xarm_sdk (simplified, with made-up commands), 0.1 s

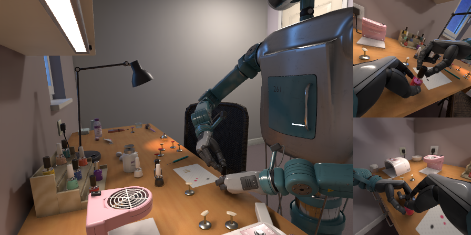R 380 -9 66, -36 60 -71, 84 55 4, 3, tips 16 35 124, 16 61 125, 7 45 63. L 378 7 21, 0 -88 -47, -100 0 0, 12, tips 15 -28 124, 16 -65 125, 6 -45 62. Camera 668 566 339, -25 -95 -17, -96 26 -5
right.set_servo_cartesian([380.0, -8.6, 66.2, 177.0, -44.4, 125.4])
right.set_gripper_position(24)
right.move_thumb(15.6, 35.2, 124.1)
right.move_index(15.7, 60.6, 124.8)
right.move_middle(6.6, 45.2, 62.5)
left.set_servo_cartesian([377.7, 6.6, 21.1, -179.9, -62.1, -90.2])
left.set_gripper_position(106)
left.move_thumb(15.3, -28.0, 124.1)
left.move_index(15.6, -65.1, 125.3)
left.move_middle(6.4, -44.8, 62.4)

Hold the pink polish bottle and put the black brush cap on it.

right.set_servo_cartesian([377.4, -6.5, 65.3, 176.7, -44.7, 111.8])
right.set_gripper_position(2)
right.move_thumb(15.7, 47.1, 120.2)
right.move_index(16.7, 50.0, 121.8)
right.move_middle(6.6, 45.0, 63.2)
left.set_servo_cartesian([377.9, 6.6, 20.8, -179.8, -62.1, -90.2])
left.set_gripper_position(0)
left.move_thumb(16.2, -41.0, 120.9)
left.move_index(17.5, -51.2, 121.3)
left.move_middle(6.5, -44.8, 62.3)
